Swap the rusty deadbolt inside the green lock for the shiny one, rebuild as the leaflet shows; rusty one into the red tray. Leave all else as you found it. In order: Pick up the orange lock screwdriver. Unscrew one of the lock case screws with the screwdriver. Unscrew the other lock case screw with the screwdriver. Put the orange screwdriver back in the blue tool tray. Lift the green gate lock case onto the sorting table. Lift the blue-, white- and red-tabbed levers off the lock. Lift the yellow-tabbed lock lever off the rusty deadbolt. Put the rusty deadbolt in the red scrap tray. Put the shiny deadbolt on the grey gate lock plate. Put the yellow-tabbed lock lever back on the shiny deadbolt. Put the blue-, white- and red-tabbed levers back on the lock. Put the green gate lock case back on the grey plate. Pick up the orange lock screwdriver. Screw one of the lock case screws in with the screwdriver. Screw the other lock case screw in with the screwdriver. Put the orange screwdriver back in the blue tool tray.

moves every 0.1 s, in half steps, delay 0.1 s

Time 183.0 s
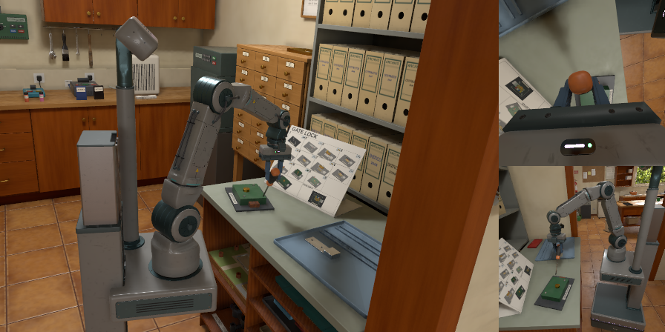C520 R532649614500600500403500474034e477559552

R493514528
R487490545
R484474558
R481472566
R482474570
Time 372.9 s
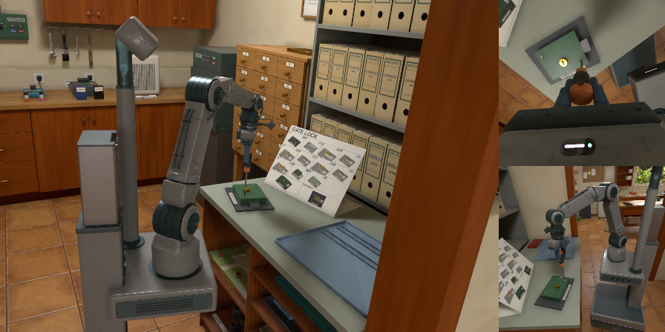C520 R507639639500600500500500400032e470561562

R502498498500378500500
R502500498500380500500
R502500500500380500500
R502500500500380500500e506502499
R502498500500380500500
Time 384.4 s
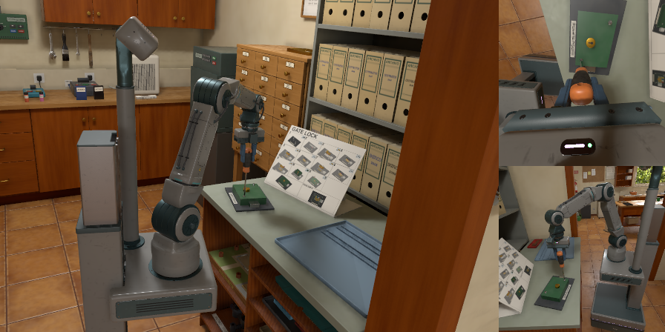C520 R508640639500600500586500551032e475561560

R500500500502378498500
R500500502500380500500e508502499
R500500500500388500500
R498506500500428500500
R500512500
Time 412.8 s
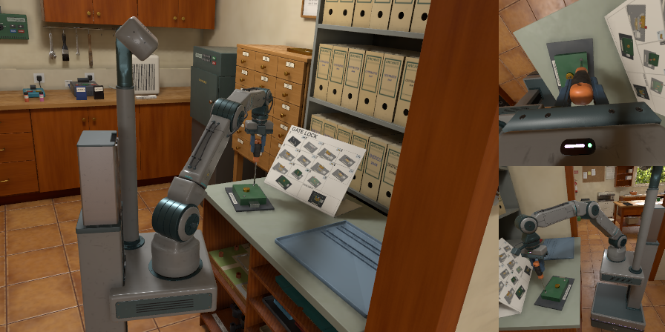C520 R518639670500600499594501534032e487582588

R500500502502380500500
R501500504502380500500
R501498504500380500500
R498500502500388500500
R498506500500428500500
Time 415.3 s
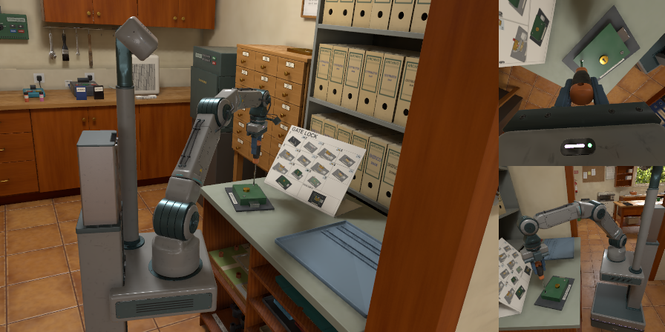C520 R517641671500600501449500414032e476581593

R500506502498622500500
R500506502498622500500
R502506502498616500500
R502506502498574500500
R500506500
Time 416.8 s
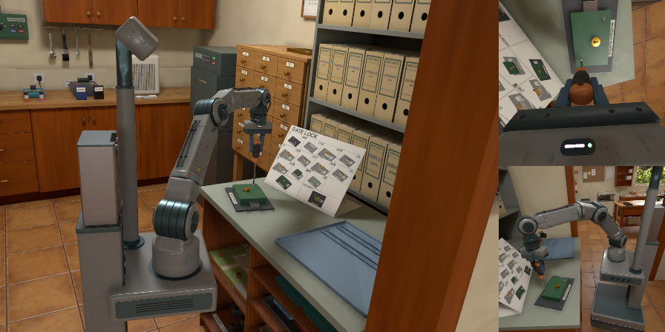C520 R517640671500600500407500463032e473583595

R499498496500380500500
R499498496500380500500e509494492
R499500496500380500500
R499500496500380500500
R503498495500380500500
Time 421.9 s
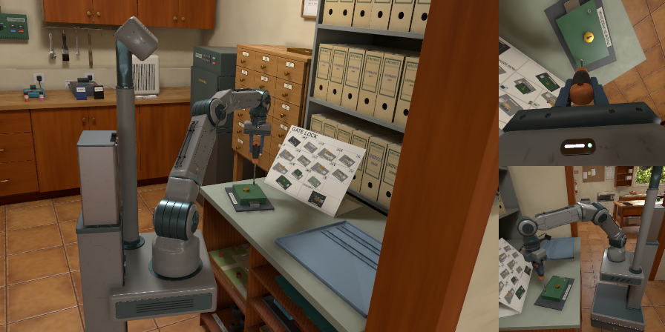C520 R517641671500600500400500507032e471584596

R497490496500406500500
R499498496500384500500
R500500498500380500500
R499498496500380500500
R499498496500380500500e509494492
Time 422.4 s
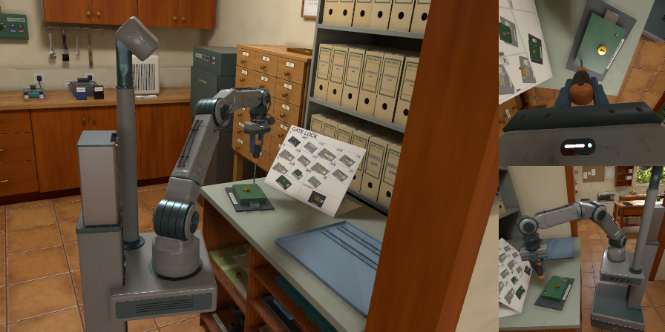C520 R517640671500600500432500426032e474582594

R501500496500380500500
R501500496500380500500
R501498496500380500500
R502498498500380500500
R502498498500378500500
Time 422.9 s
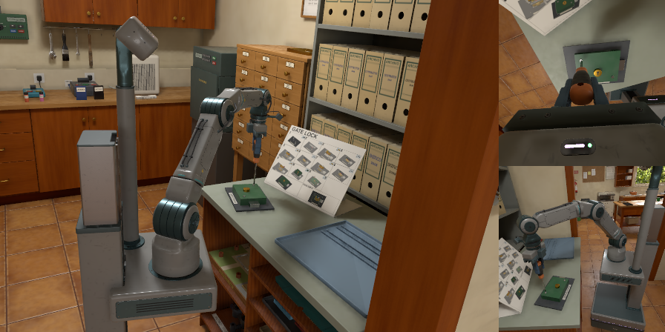C520 R517640670500600500535500406032e478581591

R504500499500380500500
R504500499500380500500
R504500499500380498500
R504498499500380498500
R502498502500380500500
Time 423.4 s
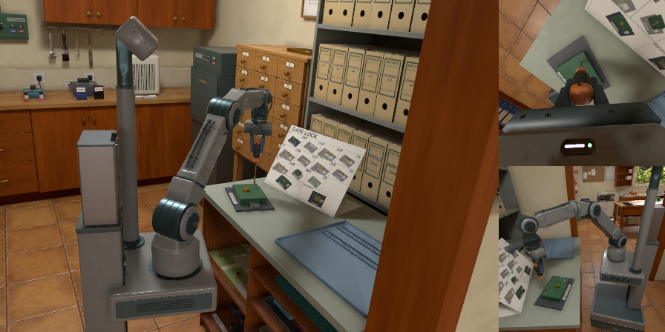C520 R518640670500600500599500490032e483581589

R502500502500380500500
R502500502500378500500
R500500502500378500500
R501500504500380500500
R499500504500380500500
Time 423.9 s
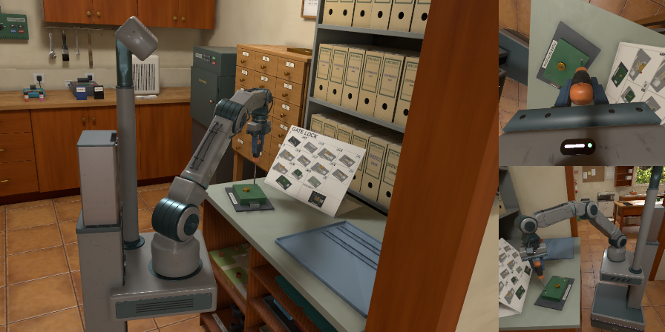C520 R518640671500600499553501585032e489583588

R498500502500388500500
R498506500500428500500
R500512500
R500510500
R502506500500500500500
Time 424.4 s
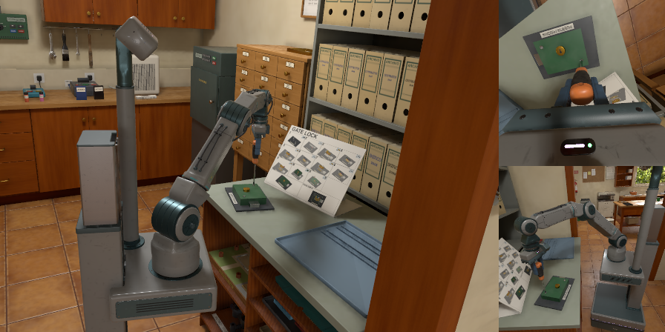C520 R518641671500600500491500600032e492584588

hold
hold
R502506498500548500500
R502506498500594500500
R502506498500612500500
R500506498498614498500
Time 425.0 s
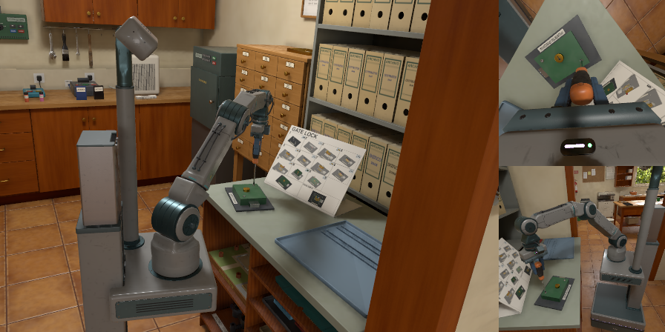C520 R518641671499600500532500595032e491583588

R500506498500616498500
R499506496500616498500
R502506498500616500500
R500506498498616500500
R500506498498614500500
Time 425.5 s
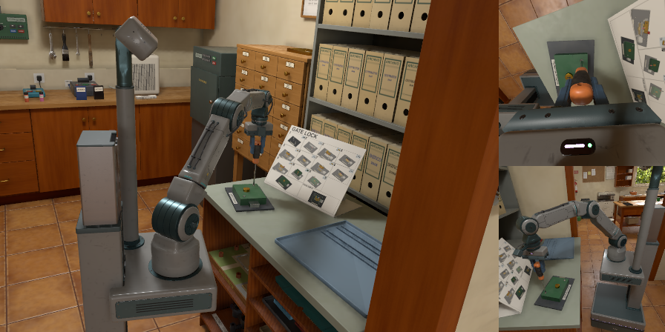C520 R518641670499600500598501520032e486581588

R498506498498614498500
R498506498498616498500
R498506498498612498500e473500511
R500506498498594500500
R500506500498574500500
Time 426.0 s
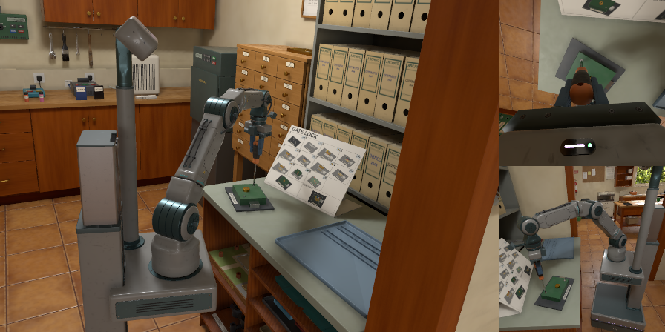C520 R517641670500600501569501428032e481581590

R500506500498564500500
R500506498498560498500
R500506498498560498500
R500506500498560500500
R500506500498548500500
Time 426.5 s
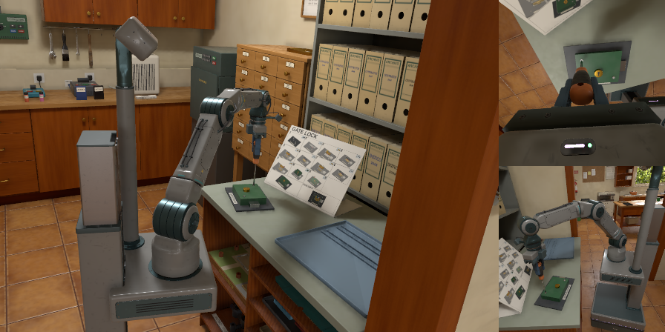C520 R517641670500600501521501402032e478581591

R500506498498532500500
R502500500500490500500
R502500500
hold
hold
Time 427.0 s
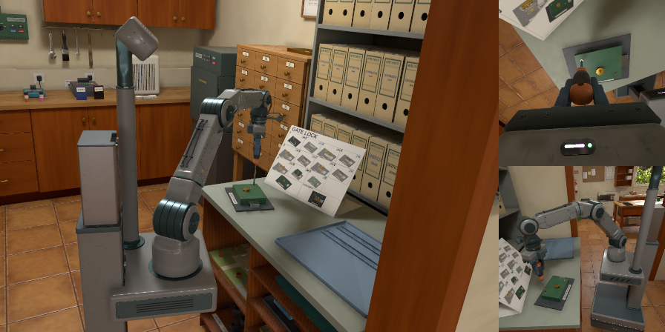C520 R517641670499600500513501401032e478581591

hold
R500486498
R500472498
R501464492500496498500
R505470483498492500507
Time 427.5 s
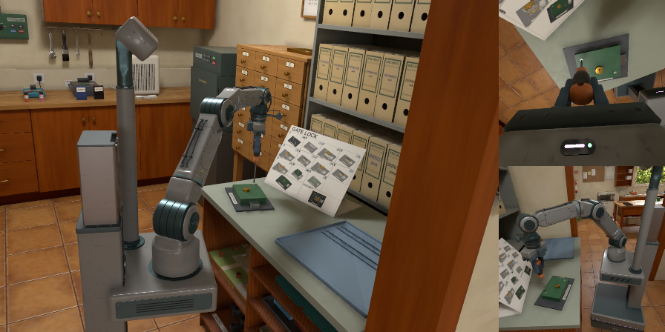C520 R517637670500600500513500401032e478581591

R513484459495486505500
R525498435493478509500
R537504408490466514500
R544504389489458516500
R546506380487456517500
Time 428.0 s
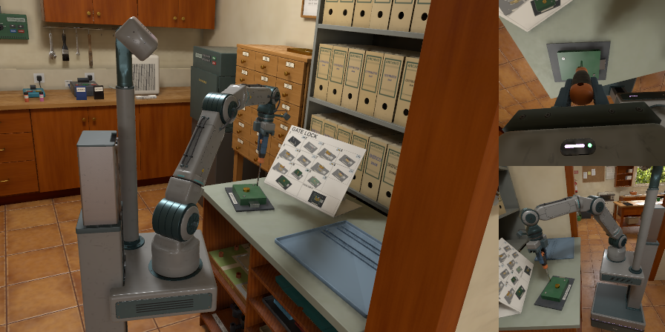C520 R523635654493600494534496406032e481576584

R548506376487456517500
R550506376487454517500
R549506374487454517500
R549506374485454517500
R552506375485454517500
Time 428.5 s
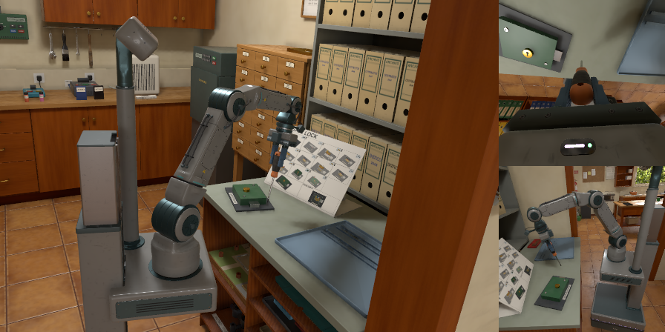C520 R536637621484596478570495429032e487569570

R552508375485456517500
R551508373484456513500
R554512375483454509500
R556516377481454505500
R558518376478454500500
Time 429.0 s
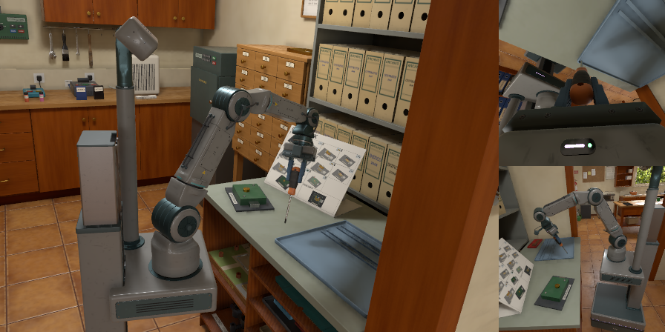C520 R550640588485589458593498464032e491567561

R558518376477454498500
R558520376477456498500
R560520378477456498500
R560520378477454498500e490490477
R559520380477454498500
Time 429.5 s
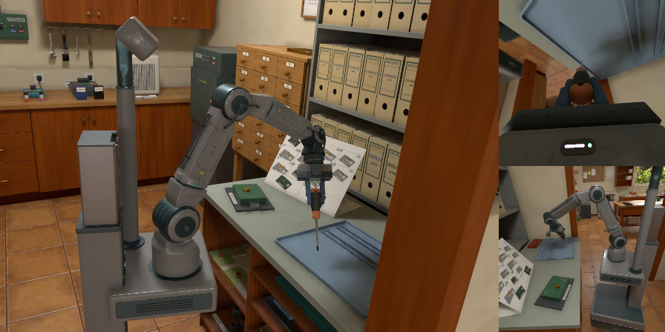C520 R565645555507579439600495505032e490564553

R559518382479454497500
R559518384479456497500
R553518396481460497500
R544524415483466497500
R529542446489478498500
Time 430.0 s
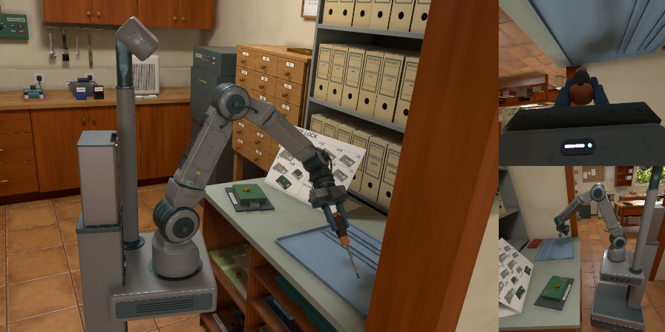C520 R579651526533567434590499543032e490562547

R516560475494488499500
R504564497
R494558513
R490552522
R488554524
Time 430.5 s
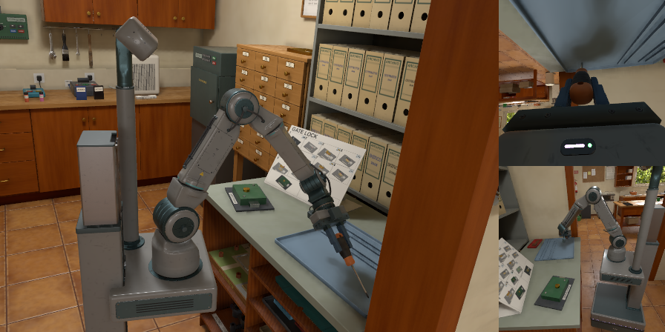C520 R581665522539564433587500550032e497566549

R488558522
R488562522
R489560520
R492554514
R495540507504500501500
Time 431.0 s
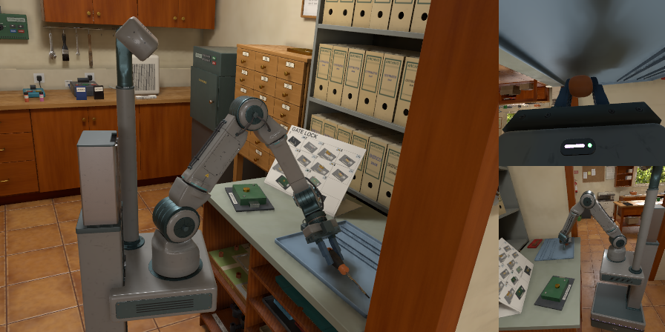C520 R578680528539563433587500550032e503572557

R498526502
hold
R500504500500500500518
R500500500
hold
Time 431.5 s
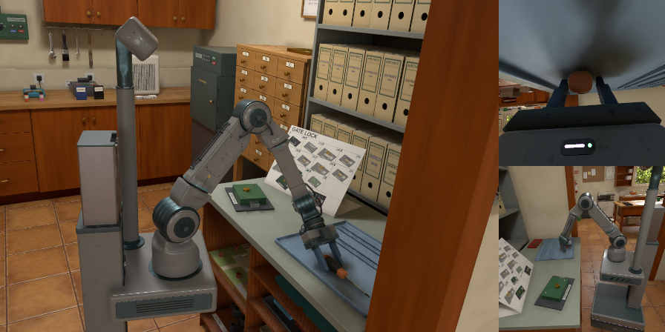C520 R578685528539564434587499550050e506575559

hold
hold
hold
hold
R498490502
R495476507
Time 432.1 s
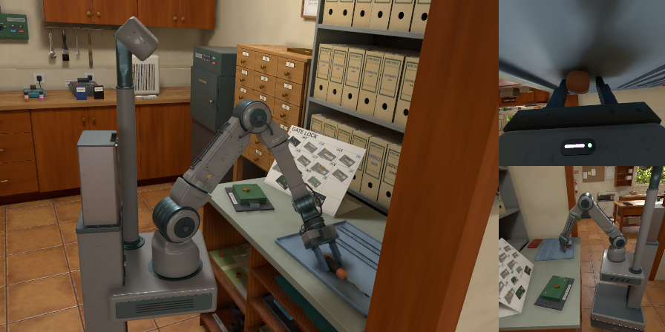C520 R578685528539564434587499550050e506575559

R488452512
R482430515500500500540
R470410505500500500540
R460402491500500500540
R457410485500500500520
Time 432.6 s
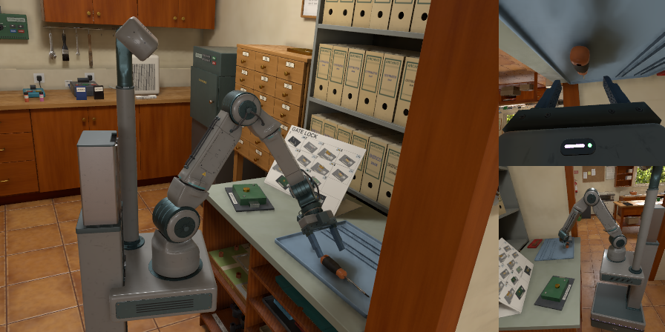C520 R574671531539564434586499550090e496566554

R463426486
R474448490
R485468493
R493486497
hold
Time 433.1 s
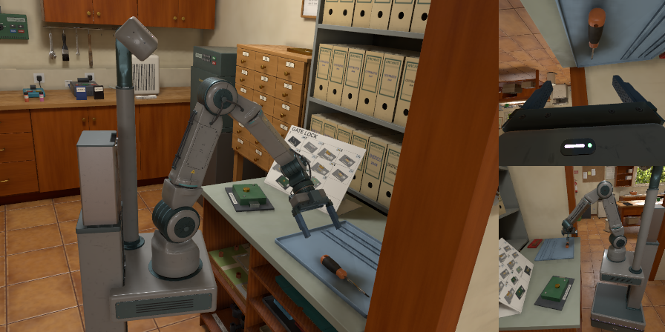C520 R565653528539565434586499550110e480558543

hold
hold
hold
hold
hold
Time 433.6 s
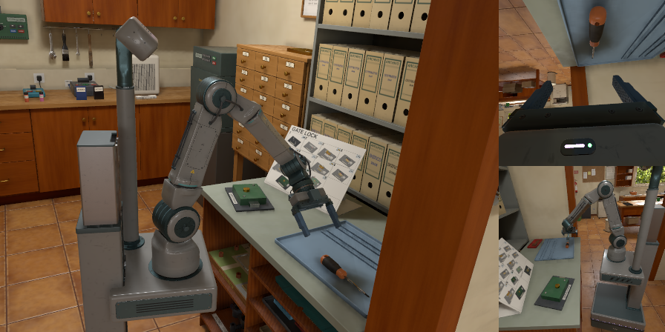C520 R565653528539565434586499550110e480558543

hold
hold
hold
hold
hold
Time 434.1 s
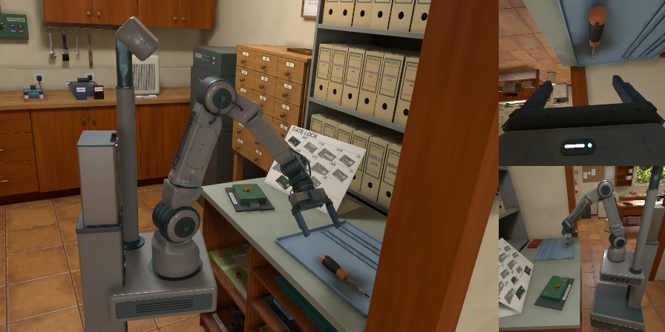C520 R565653528539564434586499550110e480558543

done
